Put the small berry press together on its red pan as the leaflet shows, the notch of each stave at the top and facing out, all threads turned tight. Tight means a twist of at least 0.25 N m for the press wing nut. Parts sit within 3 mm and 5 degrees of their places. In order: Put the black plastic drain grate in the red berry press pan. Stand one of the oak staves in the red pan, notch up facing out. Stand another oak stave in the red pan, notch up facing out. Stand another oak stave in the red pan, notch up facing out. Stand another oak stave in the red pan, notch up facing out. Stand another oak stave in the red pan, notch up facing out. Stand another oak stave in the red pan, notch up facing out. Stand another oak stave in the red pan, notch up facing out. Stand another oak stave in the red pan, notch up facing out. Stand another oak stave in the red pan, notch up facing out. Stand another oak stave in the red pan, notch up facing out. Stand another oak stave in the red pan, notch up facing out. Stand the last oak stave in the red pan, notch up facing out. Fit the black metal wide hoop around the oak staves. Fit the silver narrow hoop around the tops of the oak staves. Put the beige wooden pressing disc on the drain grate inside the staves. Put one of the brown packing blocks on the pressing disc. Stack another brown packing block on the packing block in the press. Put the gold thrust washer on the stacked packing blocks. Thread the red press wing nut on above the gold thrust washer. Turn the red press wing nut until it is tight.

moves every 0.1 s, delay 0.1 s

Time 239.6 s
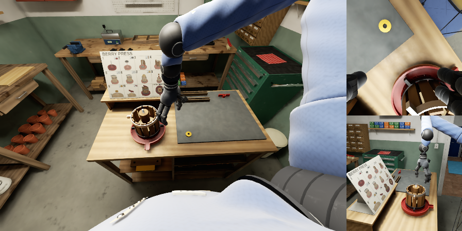C550 R497616350499600498437497423104t500432677i515558678m485558678e594489363 E490550

R557530490499500500500t500509500i500488498m500488498
R554535491499500500500t500509499i500488492m500488492
R539543493t500509500i500488486m500488486e541537492
R523551495t500509500i500490485m500490485e518538503
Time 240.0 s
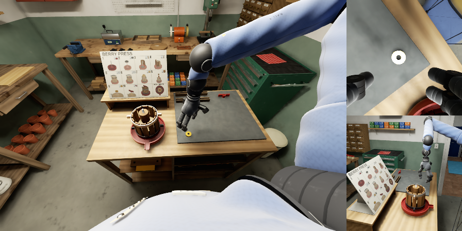C550 R521631346497600496437495423077t500443676i515542673m485542673e620502357 E490550

R508546498500500499500t500511495i500496493m500496493e505532508
R501534499t500512490i500498495m500498495e501526507
R499518498t500512486e501516504
Rt500509491i500499499m500499499e504506500
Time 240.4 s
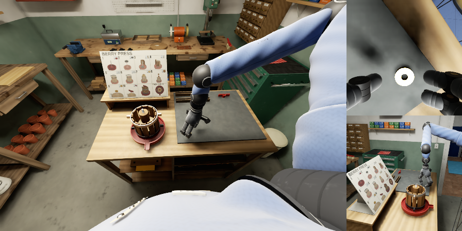C550 R525649346497600496437495423055t500458670i515535661m485535661e623515359 E490550

Rt500504501i500497499m500497499
R499499499t500498503i500500499m500500499
Rt500500495i500501499m500501499
Rt500500495
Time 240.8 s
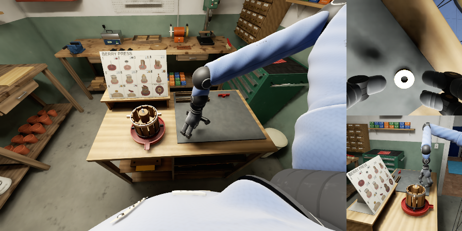C550 R525650346497600496437495423048t500462666i515533660m485533660e622516360 E490550

Rt500501494
R499498500
hold
R499499499
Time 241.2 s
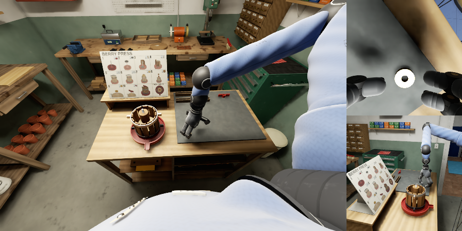C550 R525650346497600496437495423049t500464659i515535660m485535660e622516360 E490550

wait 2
R495510501
R492522502500500501500
R493526501
R496522501e497516505
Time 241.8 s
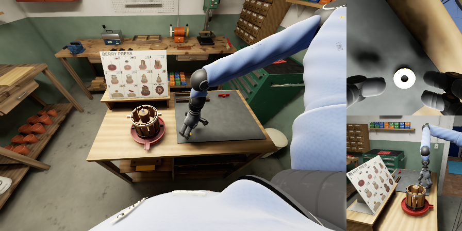C550 R523656347497600496437495423049t500464659i515535660m485535660e620523363 E490550

R498513499
hold
hold
hold
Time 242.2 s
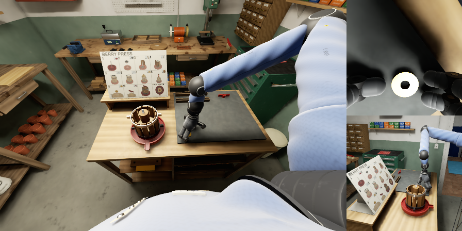C550 R522661347497600496437495423049t500464659i515535660m485535660e619525364 E490550

hold
hold
R500499499
hold
hold
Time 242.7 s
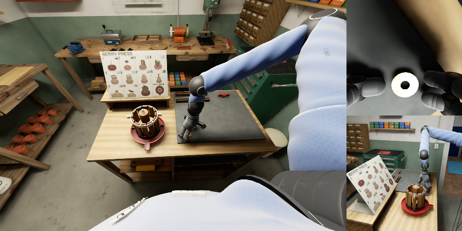C550 R522661347496600496437495423049t500464659i515535660m485535660e619525364 E490550

hold
R499500499
R499502499
R499504499
R500504499500501499500
R499498499500500500500t500500501
